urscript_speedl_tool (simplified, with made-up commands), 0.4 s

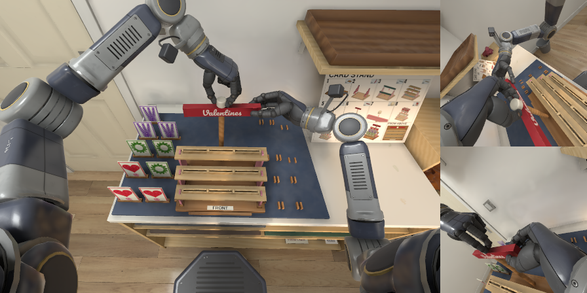R 98 377 401, -97 26 -2, -2 1 100, 18, tips 15 31 124, 21 63 126, 4 64 125, -12 64 122, -27 66 109. L 4 344 400, 0 100 0, -99 0 13, 21, tips 15 -28 124, 24 -64 125, 6 -63 126, -10 -43 56, -22 -42 51. Base. Head 0 54. Camera 683, 0 82 58, 100 0 0

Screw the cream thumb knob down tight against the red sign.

right: speedl(in_tool([0.000, 0.000, -0.001, 0.00, 0.00, 0.00]), a=5)
right: rq_move(208)
right: set_thumb([0.000, 0.000, 0.000])
right: set_index([0.000, 0.000, 0.000])
right: set_middle([0.000, 0.000, 0.000])
right: set_ring([0.000, 0.000, 0.000])
right: set_little([0.000, 0.000, 0.000])
left: speedl(in_tool([-0.001, -0.002, 0.000, 0.01, 0.00, 1.81]), a=5)
left: rq_move(198)
left: set_thumb([0.002, 0.025, 0.006])
left: set_index([0.002, -0.019, 0.006])
left: set_middle([0.000, -0.016, 0.005])
left: set_ring([0.000, 0.000, 0.000])
left: set_little([0.000, 0.000, 0.000])
set_base([0.000, 0.000, 0.000])
set_head([0.00, 0.00])
